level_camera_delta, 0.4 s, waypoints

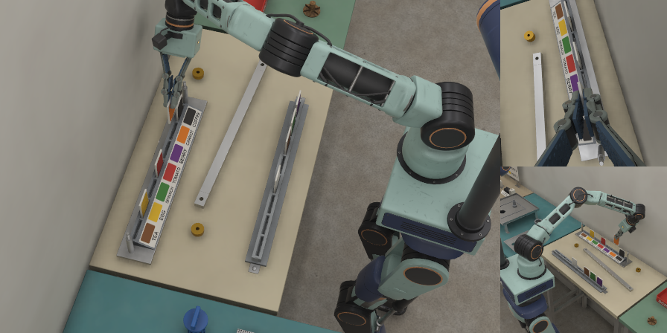R -138 1580 1143, -12 87 -48, -97 0 24, 3. Base. Camera 2585, 2 85 52, 100 -3 0

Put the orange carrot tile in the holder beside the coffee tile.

R500535500500500500497 B500500500
